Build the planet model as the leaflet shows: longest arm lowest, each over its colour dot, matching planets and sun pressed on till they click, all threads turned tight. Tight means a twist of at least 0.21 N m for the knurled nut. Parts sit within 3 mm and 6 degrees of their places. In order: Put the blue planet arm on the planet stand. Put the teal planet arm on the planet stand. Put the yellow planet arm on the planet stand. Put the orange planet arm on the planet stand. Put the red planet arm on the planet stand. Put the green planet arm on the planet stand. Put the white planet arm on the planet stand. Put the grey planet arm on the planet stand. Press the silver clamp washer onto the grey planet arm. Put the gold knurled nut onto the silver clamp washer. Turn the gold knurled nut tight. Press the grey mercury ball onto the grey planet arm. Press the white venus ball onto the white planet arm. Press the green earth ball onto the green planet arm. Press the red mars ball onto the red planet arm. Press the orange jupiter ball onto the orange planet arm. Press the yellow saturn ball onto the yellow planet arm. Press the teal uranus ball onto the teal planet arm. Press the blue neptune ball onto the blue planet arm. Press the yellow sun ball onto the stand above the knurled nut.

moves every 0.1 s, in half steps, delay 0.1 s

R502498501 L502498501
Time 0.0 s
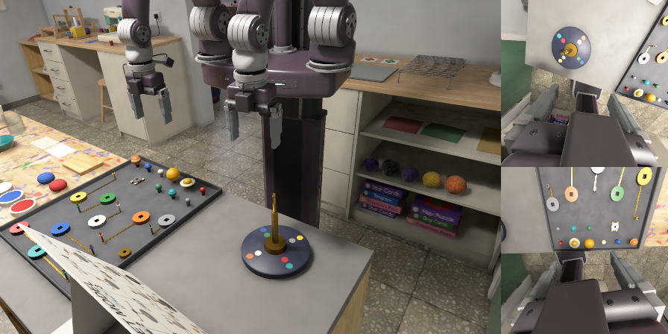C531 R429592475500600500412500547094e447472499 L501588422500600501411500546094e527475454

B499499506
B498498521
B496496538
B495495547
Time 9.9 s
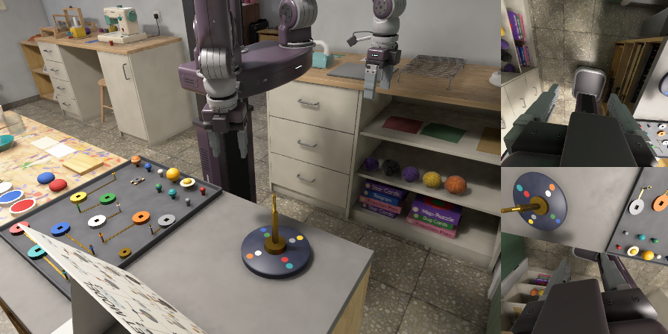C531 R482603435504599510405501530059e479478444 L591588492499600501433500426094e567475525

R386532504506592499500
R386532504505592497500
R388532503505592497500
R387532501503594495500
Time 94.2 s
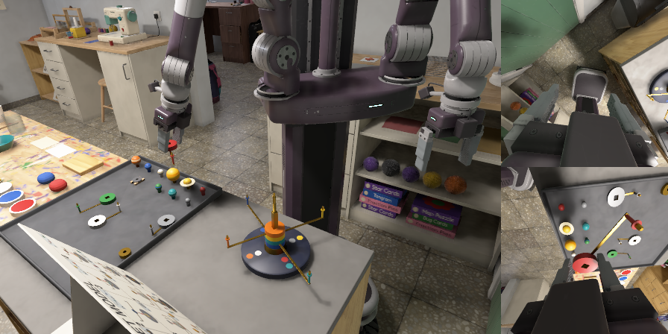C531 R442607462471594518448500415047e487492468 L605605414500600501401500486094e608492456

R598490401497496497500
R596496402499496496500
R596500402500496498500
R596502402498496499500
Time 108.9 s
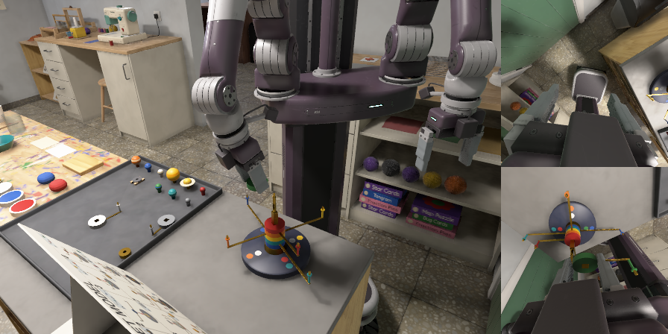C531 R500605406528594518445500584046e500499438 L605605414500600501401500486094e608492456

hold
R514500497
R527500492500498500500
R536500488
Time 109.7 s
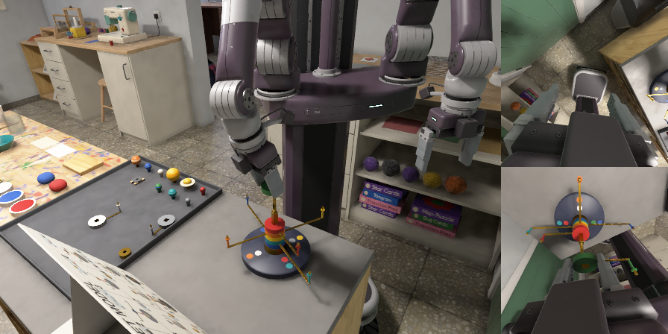C531 R509606403527594519444500583046e505500435 L605605414500600501401500486094e608492456

R504520501
R501530504
R501538504
R500544502
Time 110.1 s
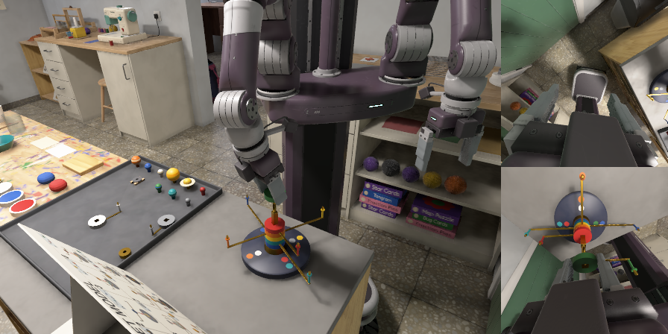C531 R509613402527594518444500583046e504504432 L605605414500600501401500486094e608492456

R500544502
R500536502
R501524504
R501516504
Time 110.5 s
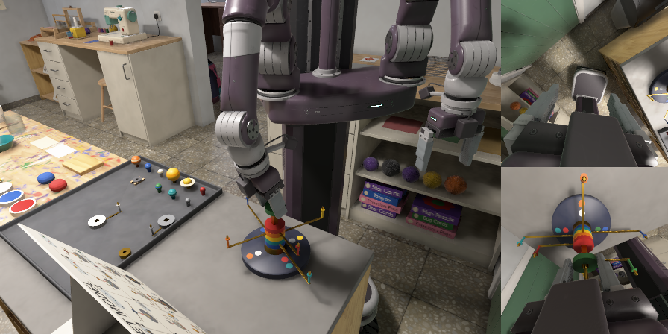C531 R509621402528594519444500583046e503509428 L605605413500600501401500486094e608492456

R500512502
hold
hold
hold
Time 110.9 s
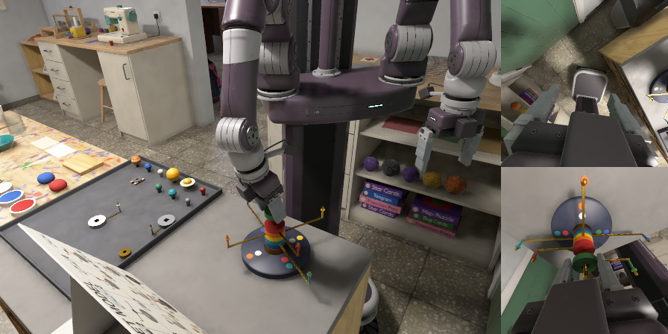C531 R509623402527595518444500583046e503510427 L605605413500600501401500486094e608492456

R503516503
R503532503
R503534503
R503522503
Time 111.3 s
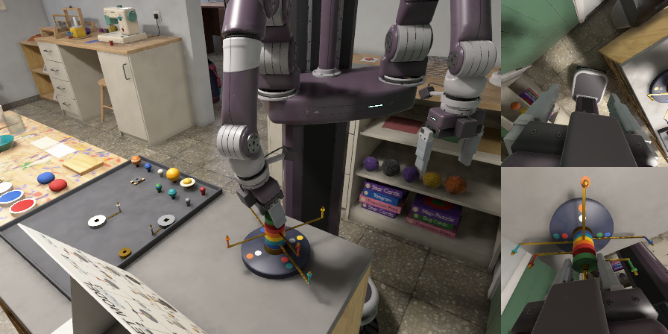C531 R509628402527594518444500583046e502514425 L605605414500600501401500486094e608492456

R503510505
hold
hold
R502496501500500500500
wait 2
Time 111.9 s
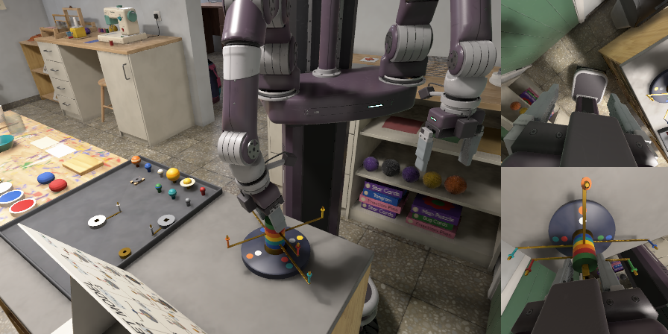C531 R509630402527595518444500583046e502515424 L605605414500600501401500486094e608492456

hold
hold
hold
hold
hold
hold
R500498502500500500511
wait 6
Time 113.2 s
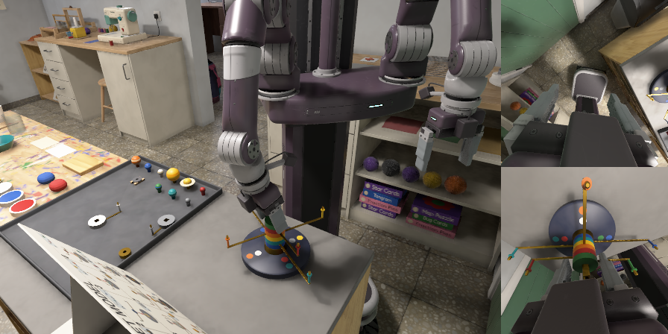C531 R509630402527595518444500583057e502515424 L605605414500600501401500486094e608492456

hold
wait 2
R503486503
R499474506500502500500
R486468509500512500500
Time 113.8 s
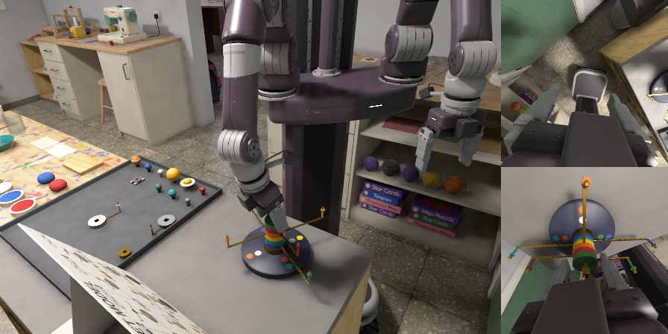C531 R509627402527595518445500583057e502513426 L605605413500600501401500486094e608492456

R468470512502526500500
R437480521502548500500
R410492527500568500500
R390498532500584500500
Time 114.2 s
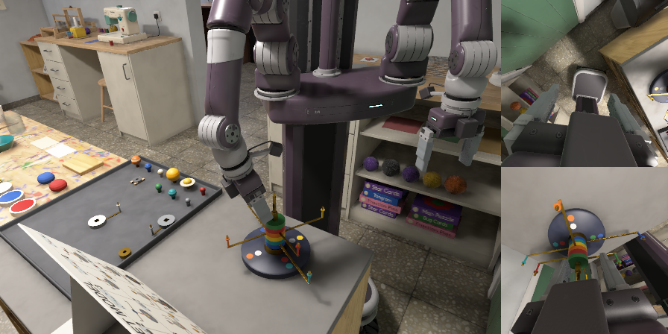C531 R497623406532594508474500597057e493509432 L605605414500600501401500486094e608492456

R379498534500590502500
R375498537500594502500
R373500538500594502500
R373500538502594501500
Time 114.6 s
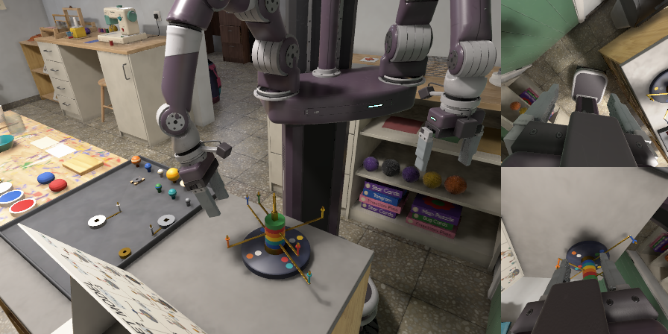C531 R471623413531594487540500592057e477509444 L605605414500600501401500486094e608492456

R371500538502594501500
R371500538500594502500
R369498538501596504500
R368498541501594504500
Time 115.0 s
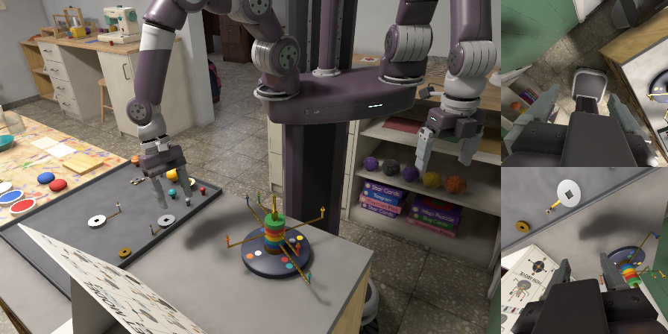C531 R444623420516594471589499546057e466510455 L605605414500600501401500486094e608492456

R368498543500594502500
R366500543500596502500
R368506543502594501500
R371524544503592503500
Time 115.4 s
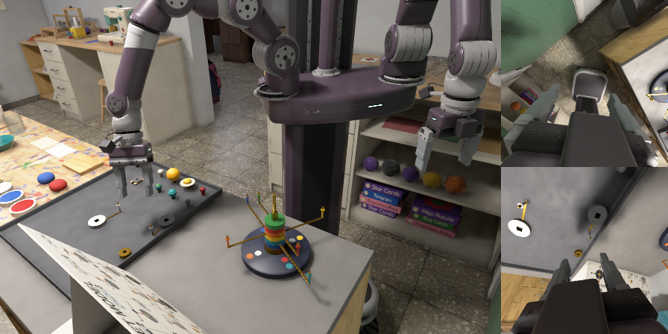C531 R416624429495595468598498480057e457514462 L605605414500600501401500486094e608492456

R375542543501590504500
R384562541501584504500
R400572538501574504500
R426560527501556504500
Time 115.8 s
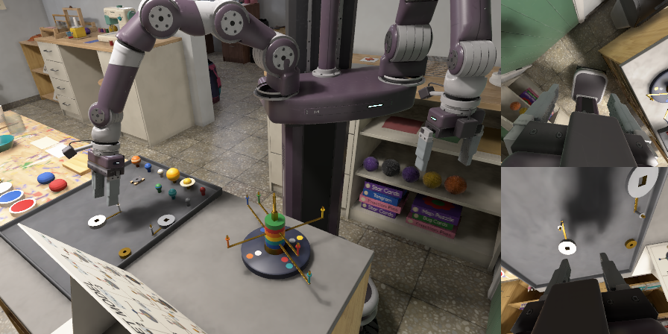C531 R392636437479595477570499429057e447528463 L605605414500600501401500486094e608492456

R453538517501536504500
R477516507501518504500
hold
hold
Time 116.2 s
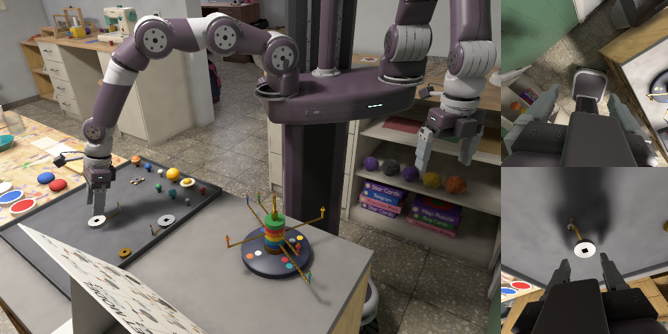C531 R385641439474595482557500418057e444535463 L605605414500600501401500486094e609492456

R502500501
R500502502
R500514500
R501528498
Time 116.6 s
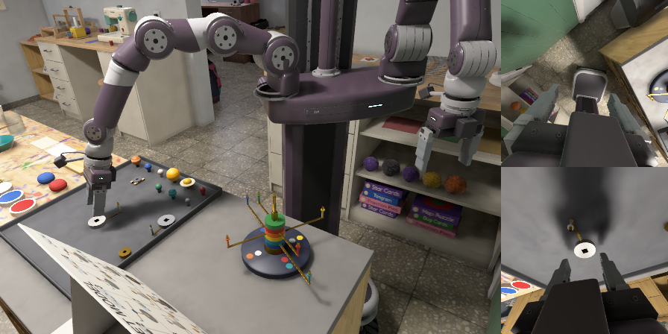C531 R385643439474595482557500418057e444536462 L605605414500600501401500486094e609492456

R501538498
R502540500
R502532501
R502520501
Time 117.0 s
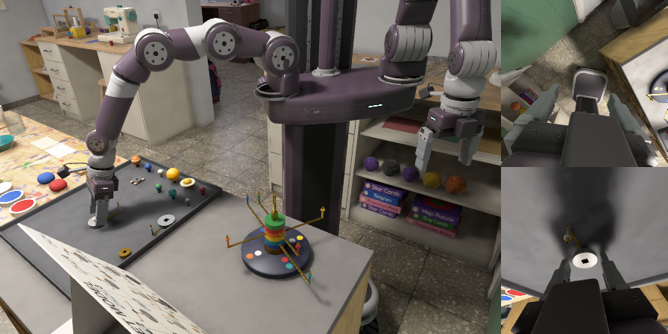C531 R385651439474595482557500418057e443543462 L605605414500600501401500486094e609492456

R502508501
hold
hold
hold
R500498502498500500460
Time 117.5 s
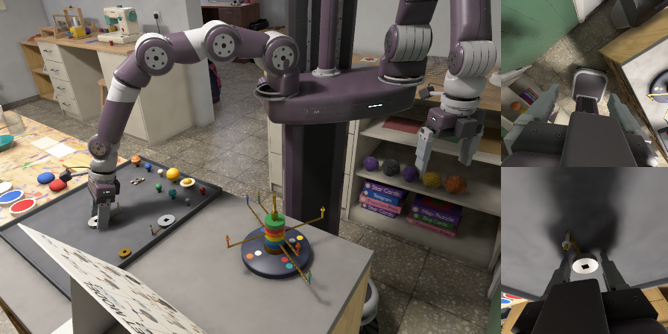C531 R385652439474595482557500418057e443545462 L605605414500600501401500486094e609492456

R500496502498500500460
R502496501500500500460
R502498501
R502498501500500500460
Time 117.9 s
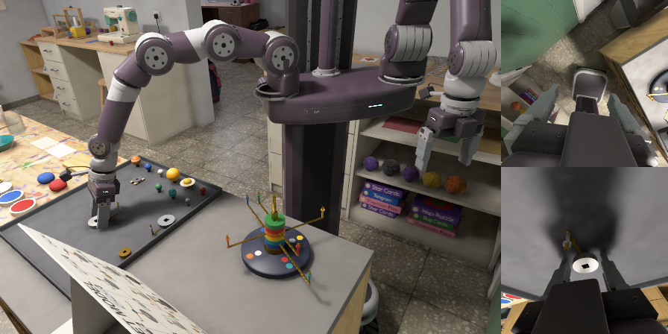C531 R385652439474595481557500418053e443544462 L605605414500600501401500486094e609492456

R502498501500500500490
R500498502500500500490
R502498501500500500490
hold
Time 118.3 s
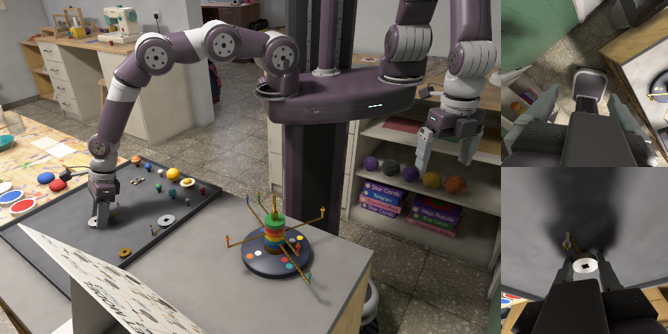C531 R385652439474595481557500418046e443544462 L605605414500600501401500486094e609492456

hold
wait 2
R516486496500490500500
R533472490500478500500
R559448480500458500500
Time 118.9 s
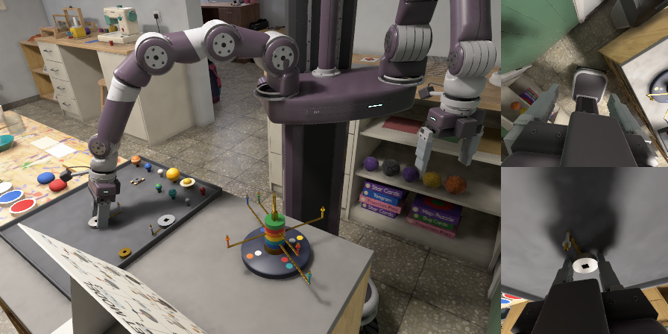C531 R387651438474595480561500421046e444541462 L605605414500600501401500486094e609492456

R586428472500442500500
R601414466498432500500
R607412465500426498500
R609412465500426498500
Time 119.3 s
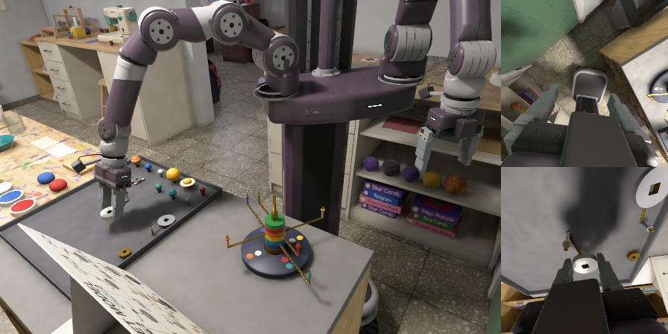C531 R405637432483594472588501452046e453523461 L605605414500600501401500486094e609492456

R609412465500426498500
R609412466500424498500
R612414468499424496500
R616420467499422496500
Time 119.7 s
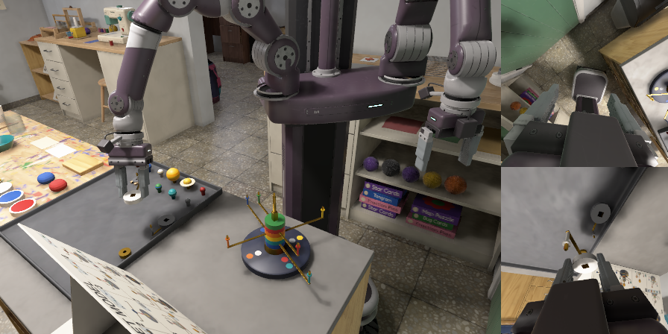C531 R427619425500595468600502504046e466507460 L605605414500600501401500486094e608492456

R619428466500418498500
R625446465500414498500
R629466464501410498500
R632482465500408498500
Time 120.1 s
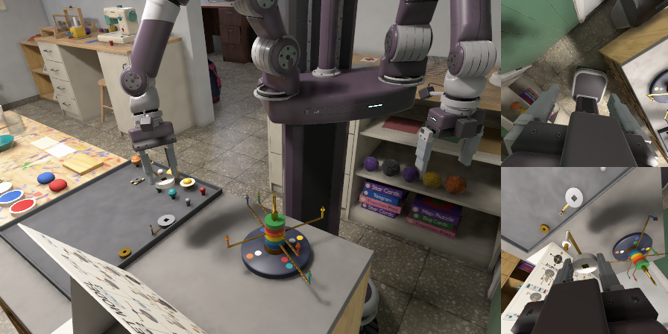C531 R452607418518595474581501558046e478498456 L605605414500600501401500486094e608492456

R634490467500408498500
R632494467500410498500
R628496468500410498500
R619496472500416498500
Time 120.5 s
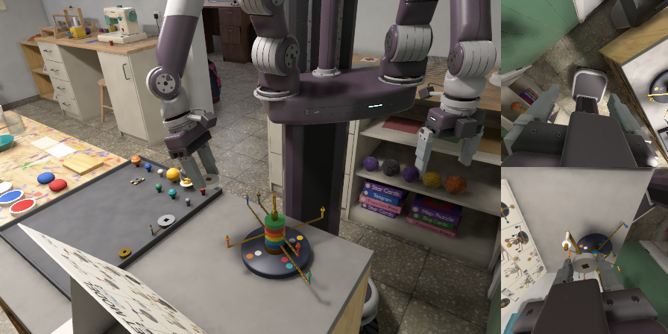C531 R479606411530595491529500596046e490497447 L605605413500600501401500486094e608492456

R605496476499426496500
R578496482499444496500
R549496489500464498500
R524496497
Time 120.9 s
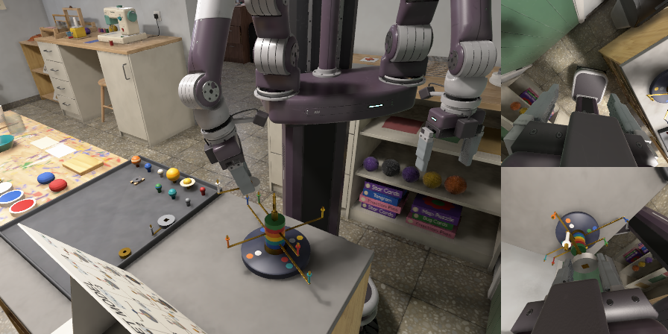C531 R498606406532595506481500598046e498498441 L605605413500600501401500486094e608492456

hold
R502498501500498500500
hold
hold
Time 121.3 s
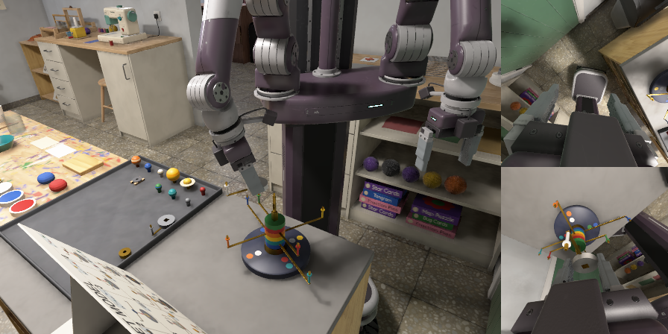C531 R499606406531595508477500597046e499498440 L605605414500600501401500486094e608492456

R514498499
R525500494
R535500490500498500500
R539500489500496498500
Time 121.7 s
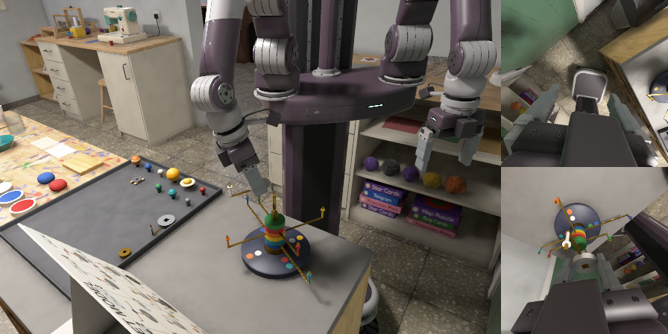C531 R503606404531595508477499597046e501498439 L605605414500600501401500486094e608492456

R531500493
R521502495
R510510500
R504520501
